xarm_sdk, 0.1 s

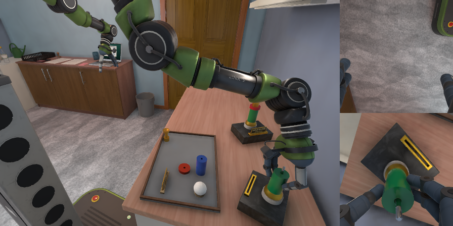R 191 -737 127, 2 1 -100, 77 64 2, 31, tips 0 -25 145, 12 23 147, -12 23 146. L 632 291 223, 0 0 -100, -100 0 0, 126, tips 0 75 145, 12 -74 147, -12 -74 147. Base. Camera -232 -612 535, 77 39 -50, 44 -90 -2
right.set_servo_cartesian([191.4, -736.7, 127.4, 178.9, 0.0, 129.6])
right.set_gripper_position(206)
right.move_thumb(0.0, -24.5, 145.0)
right.move_index(11.5, 22.8, 146.7)
right.move_middle(-11.5, 23.4, 146.4)
left.set_servo_cartesian([631.8, 290.6, 222.6, 179.8, 0.0, -90.0])
left.set_gripper_position(850)
left.move_thumb(0.0, 75.2, 145.4)
left.move_index(11.5, -74.1, 146.5)
left.move_middle(-11.5, -74.1, 146.5)
base.move(0.0, 0.0, 0.0)

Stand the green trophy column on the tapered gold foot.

right.set_servo_cartesian([191.2, -736.5, 127.6, 178.9, 0.0, 129.6])
right.set_gripper_position(231)
right.move_thumb(0.0, -27.1, 145.0)
right.move_index(11.5, 25.3, 146.7)
right.move_middle(-11.5, 25.9, 146.4)
left.set_servo_cartesian([631.7, 290.5, 222.7, 179.9, 0.0, -90.0])
